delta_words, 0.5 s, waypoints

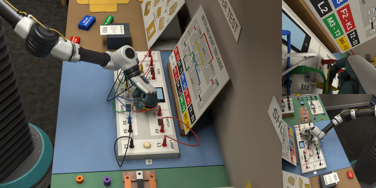R 47 1073 1023, -12 85 -52, 95 -5 -31, 0, tips 17 35 107, 22 55 109, 7 45 63, -10 44 55, -22 42 51. Base. Camera 1131, 2 69 72, 100 -3 0

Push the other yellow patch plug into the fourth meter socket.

R right 3 up 1 away 11 tipnear 4 ccw 1 tipleft 2 close 1t502510495i499490494m500500499r499500500l501500501 B500500500
